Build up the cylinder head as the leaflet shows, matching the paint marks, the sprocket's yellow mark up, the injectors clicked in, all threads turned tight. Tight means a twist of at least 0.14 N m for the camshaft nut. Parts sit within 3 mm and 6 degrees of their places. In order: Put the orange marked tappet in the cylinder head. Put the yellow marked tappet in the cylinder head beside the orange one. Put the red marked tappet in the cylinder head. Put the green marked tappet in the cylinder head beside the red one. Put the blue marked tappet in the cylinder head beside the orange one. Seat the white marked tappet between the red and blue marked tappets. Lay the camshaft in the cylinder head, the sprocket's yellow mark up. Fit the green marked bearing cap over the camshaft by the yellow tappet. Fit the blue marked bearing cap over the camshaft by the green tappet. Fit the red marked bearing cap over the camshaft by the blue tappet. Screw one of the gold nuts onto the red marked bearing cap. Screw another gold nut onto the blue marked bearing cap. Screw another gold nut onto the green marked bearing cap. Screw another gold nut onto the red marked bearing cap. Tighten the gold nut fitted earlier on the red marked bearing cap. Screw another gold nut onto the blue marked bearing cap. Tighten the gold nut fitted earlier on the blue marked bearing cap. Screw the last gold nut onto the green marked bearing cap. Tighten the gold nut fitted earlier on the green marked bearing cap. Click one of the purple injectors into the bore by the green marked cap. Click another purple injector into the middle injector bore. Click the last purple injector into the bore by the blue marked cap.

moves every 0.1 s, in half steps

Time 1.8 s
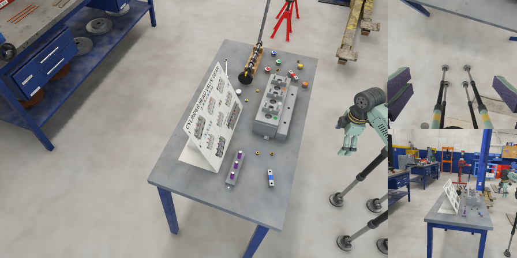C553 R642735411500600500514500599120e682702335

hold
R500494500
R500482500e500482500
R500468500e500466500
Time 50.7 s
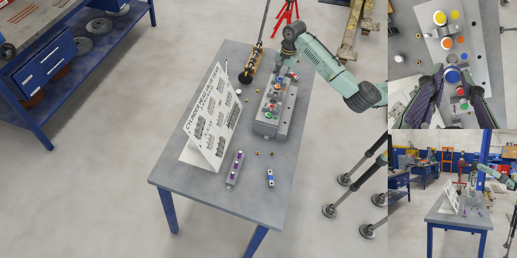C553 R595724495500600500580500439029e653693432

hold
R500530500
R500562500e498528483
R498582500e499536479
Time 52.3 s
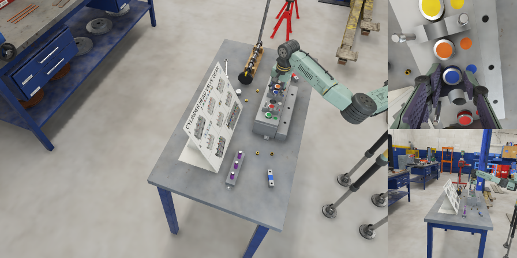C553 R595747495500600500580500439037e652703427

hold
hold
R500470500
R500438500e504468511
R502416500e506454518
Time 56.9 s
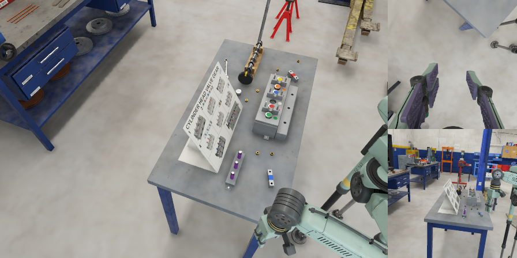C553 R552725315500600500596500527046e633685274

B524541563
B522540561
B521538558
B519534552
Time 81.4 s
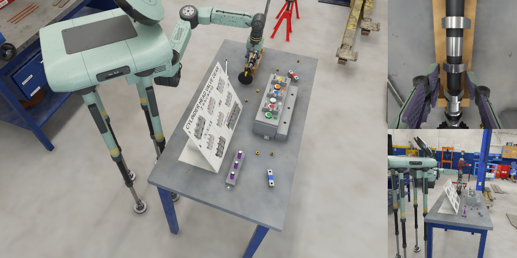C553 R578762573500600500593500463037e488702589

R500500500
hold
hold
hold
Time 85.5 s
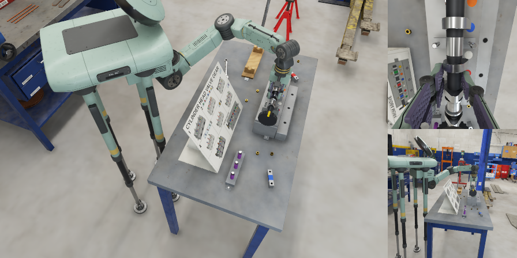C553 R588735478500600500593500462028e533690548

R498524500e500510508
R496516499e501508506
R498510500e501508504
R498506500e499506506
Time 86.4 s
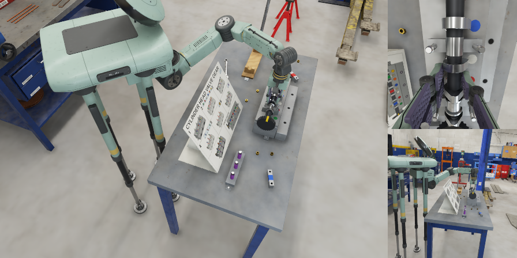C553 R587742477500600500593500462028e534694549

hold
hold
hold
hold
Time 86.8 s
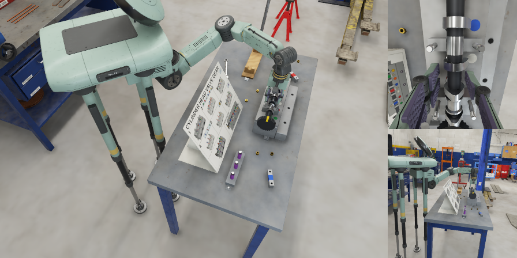C553 R587742477500600500593500462042e534694549

R500502502
hold
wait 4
R502502499
hold
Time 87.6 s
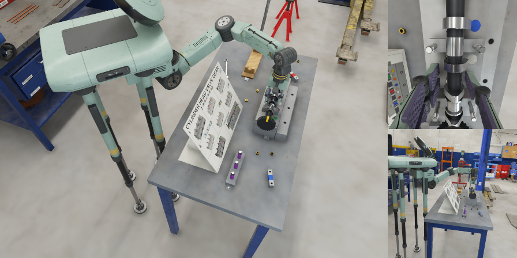C553 R587742478500600500593500462042e534694549

hold
hold
R500476500
R500452500
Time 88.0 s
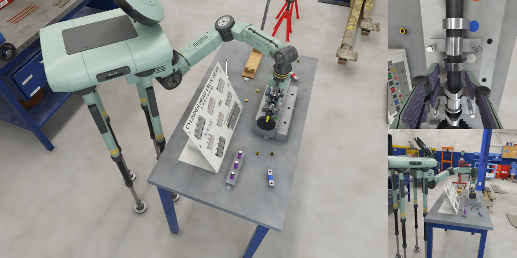C553 R588741477500600500593500462042e534694549

R498436500e491468488
R498432501500502500500e491466488
R489444512500512500500e487476501
R478460524500526500540
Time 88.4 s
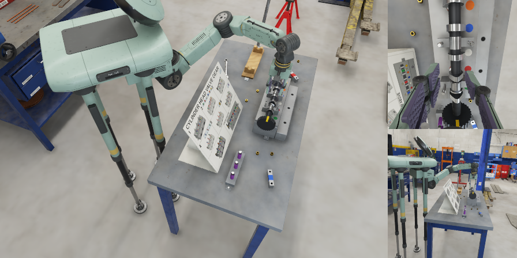C553 R586727479500600500590500457042e532687548

R459478542500542500540
R445486557500558500540
R439494566500566500540
R437498567501568502537e460526566
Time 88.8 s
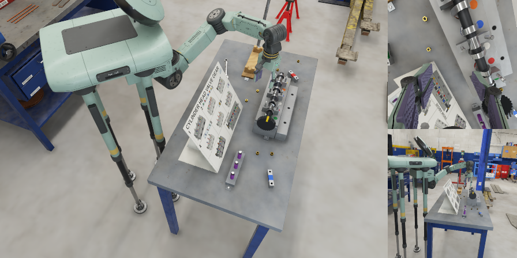C553 R574724491501600499564499423068e525690559

R435500567501570502500e456530566
R435502567501572502500e446520563
R434502569501570502500e434508562
R435502567501568502500e425498556
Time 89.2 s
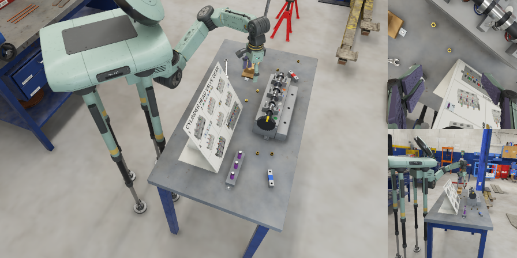C553 R560724505501600500518500402092e513694573

R435504567501570502500e417498554
R435510567501570502500e416506552
R435522567500570502500e410512551
R437538565500568502500e396508547
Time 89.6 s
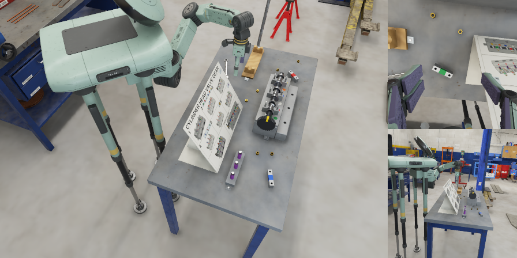C553 R546727519501600499467500406092e495696585

R445564557501560502500e401508538
R451586550502552500500e408520532
R462596538500540500500e428532526
R472598530500532502500e451548523
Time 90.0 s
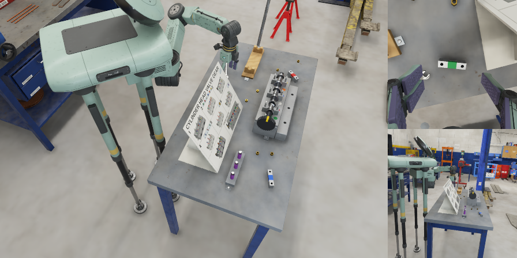C553 R537746529500600500436500423092e475700592

R483576519500520502500e476544515
R489556510500510500500
R495526503
hold
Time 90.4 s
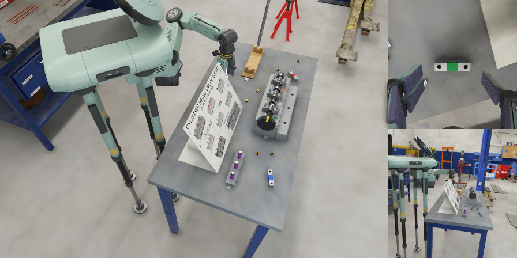C553 R535756531500600499430500428092e471708594

R502500500502500500500
hold
R500502500
R500518500
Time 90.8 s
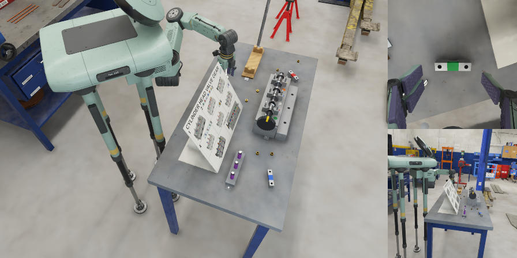C553 R535757531500600500430500428092e472708594

R500536500
R498546500
R499546498
R500542500
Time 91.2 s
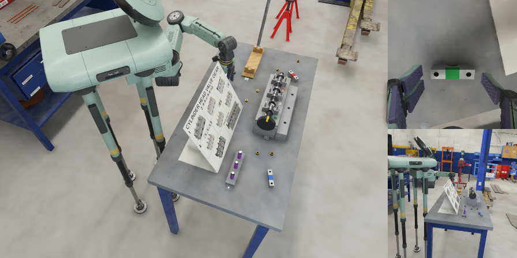C553 R534766531500600500430500428092e472712595

R500536500500500500474
R500522500
R500508500e498498500
hold
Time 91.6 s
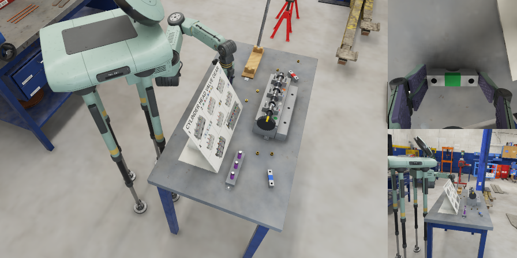C553 R535770531500600500430500428077e472715595

hold
hold
hold
hold
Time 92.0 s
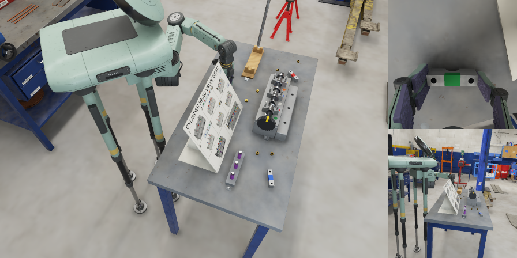C553 R535770531500600500430500428075e472714595

R500488500
R500474500
R500464500
R502458499500502500500
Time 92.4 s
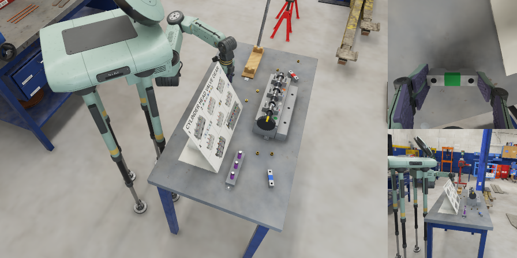C553 R535764531500600500430500428075e472713595

R518446494500508500500
R535436490500518500500e538466488
R558430483500530500500
R575426479500538500500
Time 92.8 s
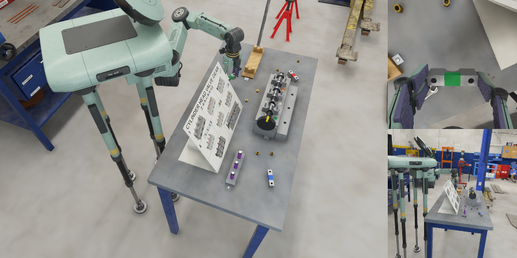C553 R544750528500600500419500441075e480706593

R584426475500542500500
R586430475500542500500
R586430475500544498500e573452453
R590430474500546498500e562436447
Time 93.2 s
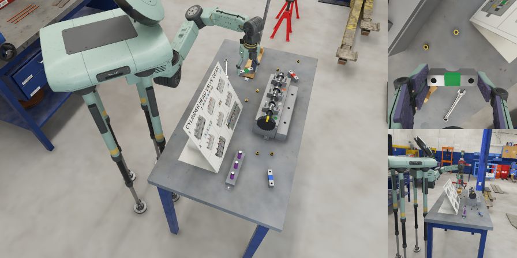C553 R563735523499600500405499470075e498699584

R590436474500546498500e567454444
R595442473500548498500e575478442
R601454473500550498500e581490435
R603468471500552498500e580496431
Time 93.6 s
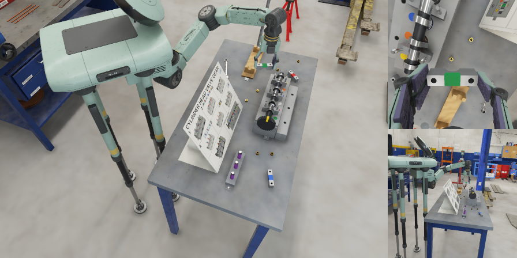C553 R583723517499600499400499506075e515693571

R603488471501552496500e576504430
R599504472501548496500e568510432
R570520482502534499500
R542528489502522499500
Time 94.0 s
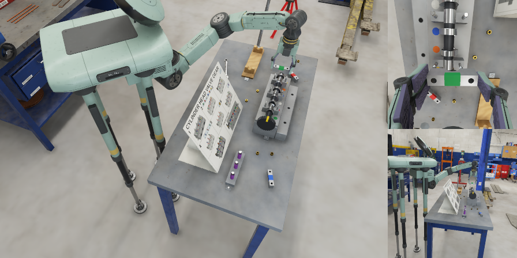C553 R601724512499600500407499536075e529694557

R517520498
R506510501
hold
hold
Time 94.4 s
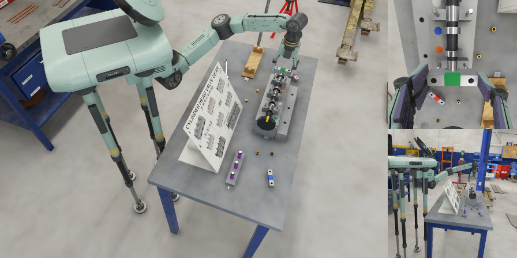C553 R602727512500600500407500538075e530696557

R500508502
R500516500498500500500
R502524500
R502526500
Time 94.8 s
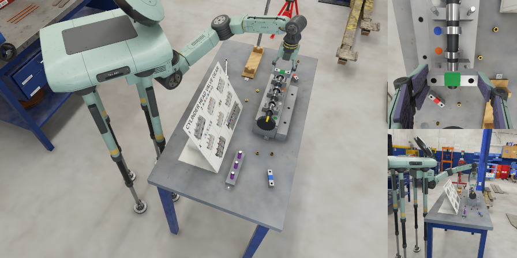C553 R602730512500600500407500538075e530698558

R500530500
R500528500e496506509
R500528500e496508509
R500526500
